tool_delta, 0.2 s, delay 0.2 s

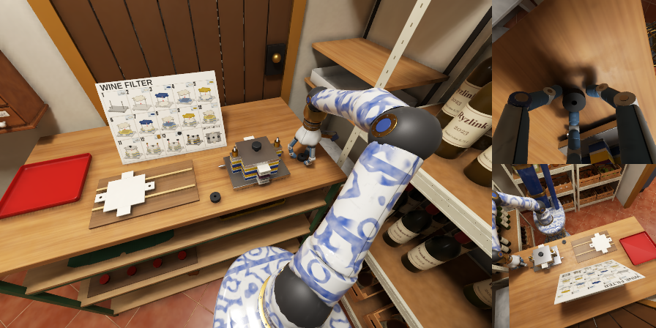R 227 572 559, 0 100 -1, -68 0 -73, 43, tips 0 -29 146, 26 15 146, -26 15 146. Base. Camera 592, 0 74 67, 100 0 0

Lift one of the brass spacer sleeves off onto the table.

R500501463500500508495t500503500i496498499m504498500
